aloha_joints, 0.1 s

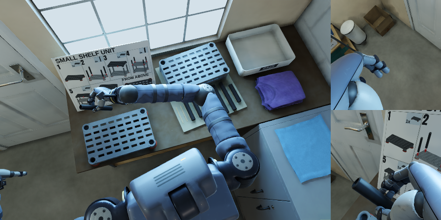R joints 71 6 -71 94 50 -59 89, 504 215 1078, -22 68 -70, 97 22 -9, 17, tips 15 30 124, 24 62 125, 6 62 125, -10 43 56, -22 42 51. L joints 91 111 -67 122 78 -102 85, 311 539 1136, 7 -24 -97, -25 -95 21, 73, tips 15 -3 124, 24 -90 126, 6 -91 125, -10 -40 67, -21 -39 59. Torso joints 727. Base. Camera 86 25 1976, 32 -10 -94, -32 -95 0
[1.589, 1.930, -1.169, 2.134, 1.357, -1.785, 1.490, 0.76, 0.015, -0.003, 0.124, 0.024, -0.090, 0.126, 0.006, -0.091, 0.125, -0.010, -0.040, 0.067, -0.021, -0.039, 0.059, 1.240, 0.109, -1.235, 1.640, 0.881, -1.035, 1.556, 0.18, 0.015, 0.030, 0.124, 0.024, 0.062, 0.125, 0.006, 0.062, 0.125, -0.010, 0.043, 0.056, -0.022, 0.042, 0.051, 0.727, 0.000, 0.000, 0.000]

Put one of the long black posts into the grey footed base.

[1.590, 1.930, -1.168, 2.134, 1.357, -1.785, 1.490, 0.75, 0.015, -0.003, 0.124, 0.024, -0.090, 0.126, 0.006, -0.091, 0.125, -0.010, -0.040, 0.067, -0.021, -0.039, 0.059, 1.159, 0.104, -1.196, 1.629, 0.886, -0.894, 1.538, 0.02, 0.017, 0.044, 0.120, 0.023, 0.055, 0.123, 0.006, 0.056, 0.122, -0.010, 0.043, 0.056, -0.021, 0.041, 0.052, 0.727, 0.000, 0.000, 0.000]
